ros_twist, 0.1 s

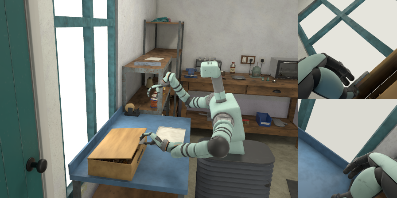R 574 -320 210, 16 25 -95, 99 0 17, 43, tips 13 12 105, 18 67 105, 3 67 105. L 527 307 133, 88 -17 -44, -44 5 -90, 13, tips 13 -27 104, 18 -52 105, 3 -52 105. Base. Camera 290 1589 758, 16 -95 -28, -98 -17 3

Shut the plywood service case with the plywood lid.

right_twist: {linear: {x: 0.000, y: 0.000, z: 0.000}, angular: {x: 0.00, y: 0.00, z: 0.00}}
right_gripper: {position: 0.044}
right_thumb: {thumb_x: 0.000, thumb_y: 0.000, thumb_z: 0.000}
right_index: {index_x: 0.000, index_y: 0.000, index_z: 0.000}
right_middle: {middle_x: 0.000, middle_y: 0.000, middle_z: 0.000}
left_twist: {linear: {x: -0.004, y: 0.010, z: -0.014}, angular: {x: 0.08, y: -0.08, z: 0.00}}
left_gripper: {position: 0.010}
left_thumb: {thumb_x: 0.000, thumb_y: 0.000, thumb_z: 0.000}
left_index: {index_x: 0.000, index_y: 0.000, index_z: 0.000}
left_middle: {middle_x: 0.000, middle_y: 0.000, middle_z: 0.000}
cmd_vel: {linear: {x: 0.000, y: 0.000}, angular: {z: 0.00}}
